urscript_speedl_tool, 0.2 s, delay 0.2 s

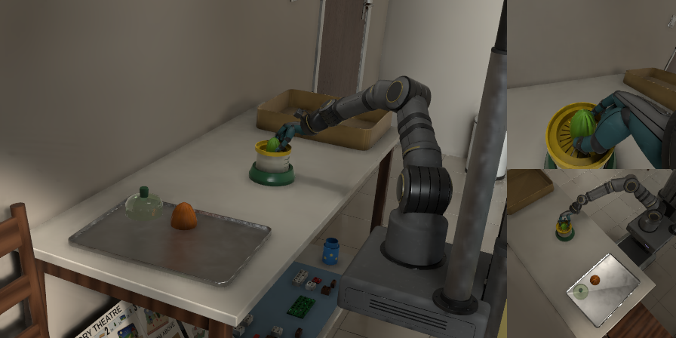R 107 679 1847, -61 78 -14, -25 -2 97, 26, tips 13 12 105, 13 62 105, 5 37 54. Base. Camera 782, 2 38 92, 100 -6 0

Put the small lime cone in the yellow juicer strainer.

speedl(in_tool([-0.021, 0.000, 0.023, 0.00, 0.00, 0.00]), a=5)
rq_move(226)
set_thumb([-0.001, 0.014, -0.003])
set_index([0.000, -0.013, -0.006])
set_middle([0.000, 0.000, 0.000])
set_base([0.000, 0.000, 0.00])
